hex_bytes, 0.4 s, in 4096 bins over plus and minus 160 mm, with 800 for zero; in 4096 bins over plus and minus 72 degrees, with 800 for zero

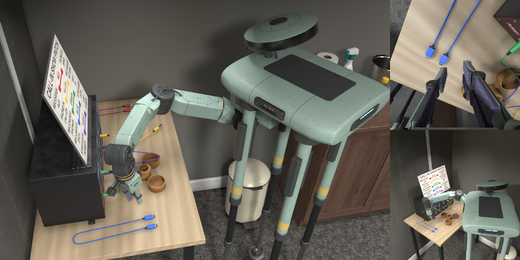R -183 1039 906, 13 98 16, -75 -1 66, 29. Base. Camera 1154, 2 62 78, 100 -3 0

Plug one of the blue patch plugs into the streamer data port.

8A458387F891840ADDC2F800800800
